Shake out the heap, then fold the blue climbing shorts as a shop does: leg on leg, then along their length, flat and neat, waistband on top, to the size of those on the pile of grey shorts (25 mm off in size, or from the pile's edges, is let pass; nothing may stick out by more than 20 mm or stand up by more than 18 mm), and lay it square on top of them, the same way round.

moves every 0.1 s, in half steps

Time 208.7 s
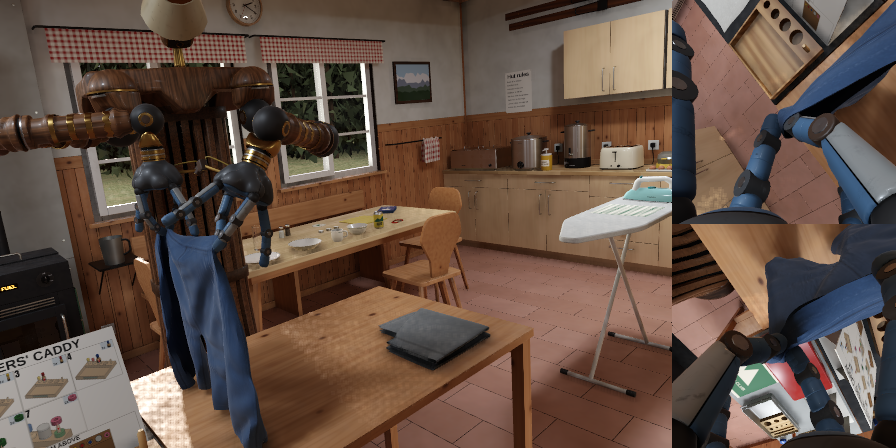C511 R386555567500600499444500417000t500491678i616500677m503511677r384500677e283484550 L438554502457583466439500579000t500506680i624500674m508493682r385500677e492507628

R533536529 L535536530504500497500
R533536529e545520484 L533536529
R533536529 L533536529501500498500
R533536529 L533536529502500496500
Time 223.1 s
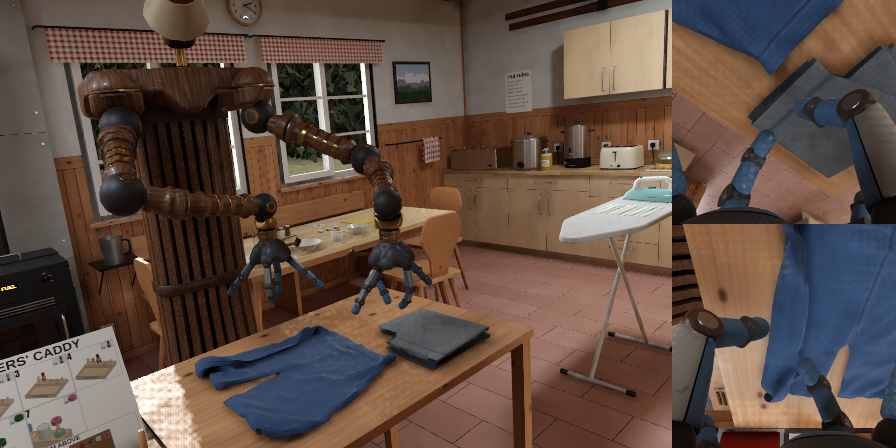C511 R442624618501600500494500400050t500465679i646500658m500535679r354500658e364527554 L534625581500600500438500579035t500528679i646500657m500472679r354500658e527529683

R449494476499474502500 L500494513
R449494476500472500500e463466476 L500496513
R449496476502472501500 L502494514
R450496474501472503500 L503494512
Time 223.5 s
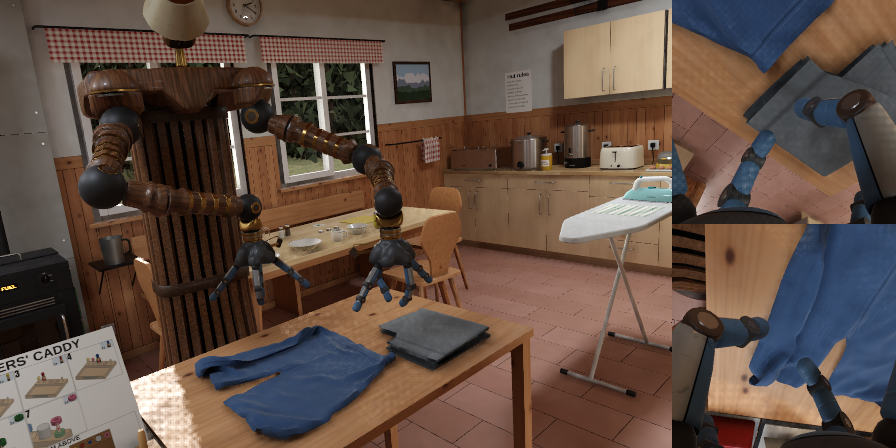C511 R432623613501600500515500401050t500465679i646500658m500535679r354500658e355520549 L535624584500600500438500579035t500528679i646500657m500472679r354500658e528529686

R450496474499472502500 L503494512
R451496472500472500500e462466482 L500494513
R450498474500472500500e464464483 L500494513
R450498474500474500500e465464486 L502494514
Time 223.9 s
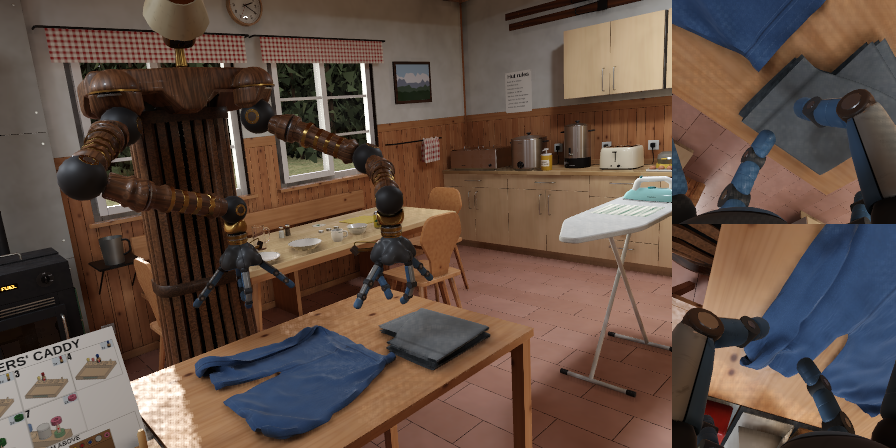C511 R421622607501600500537500407050t500465679i646500658m500535679r354500658e347513545 L536623587500600500438500579035t500528679i646500657m500472679r354500658e529529689

R452500475499474502500 L502494514
R453500473499472502500 L502494514
R453502473502472501500 L503496512
R453502473502472501500 L503494512
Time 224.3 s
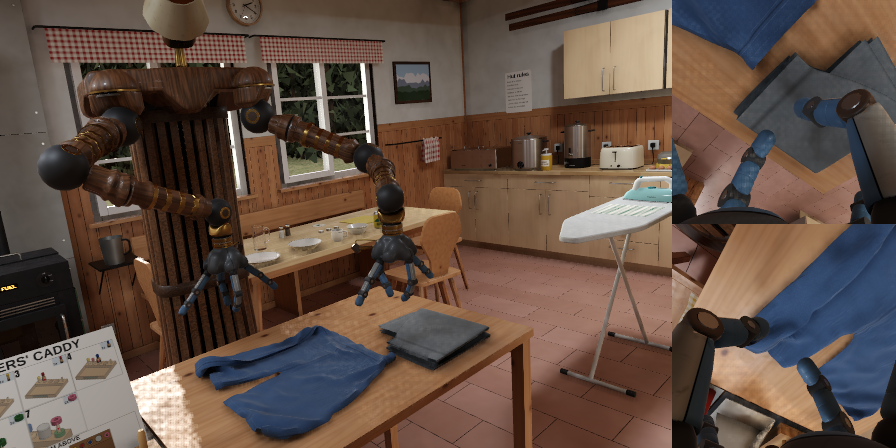C511 R411623601500600500556500417050t500465679i646500658m500535679r354500658e338506542 L537622589500600500438500579035t500528679i646500657m500472679r354500658e530529692

R454502476500472500500e473462492 L502494514
R452504475500472500500e478462494 L502494514
R454506476499474502500e475464492 L502494514
R454506476500474500500e471468495 L502494514
